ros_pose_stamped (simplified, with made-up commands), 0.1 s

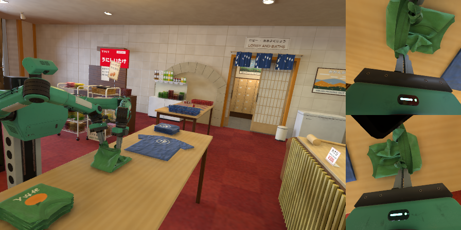R 523 113 139, 41 -7 -91, 2 -100 9, 4. L 651 119 138, 0 -10 -99, -6 99 -10, 3. Base. Camera 1372 -766 593, -39 90 -20, 91 41 10
right_pose: {position: {x: 0.5228, y: 0.1126, z: 0.1388}, orientation: {x: 0.977, y: 0.020, z: 0.209, w: 0.041}}
right_gripper: {position: 0.0036}
left_pose: {position: {x: 0.6513, y: 0.1192, z: 0.1385}, orientation: {x: -0.029, y: 0.998, z: -0.050, w: 0.001}}
left_gripper: {position: 0.0033}
base: {forward: 0.0000, left: 0.0000, turn_left: 0.000}

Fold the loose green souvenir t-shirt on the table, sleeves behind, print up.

right_pose: {position: {x: 0.5224, y: 0.1140, z: 0.1378}, orientation: {x: 0.977, y: 0.020, z: 0.208, w: 0.041}}
right_gripper: {position: 0.0007}
left_pose: {position: {x: 0.6512, y: 0.1209, z: 0.1370}, orientation: {x: -0.030, y: 0.998, z: -0.051, w: 0.000}}
left_gripper: {position: 0.0006}
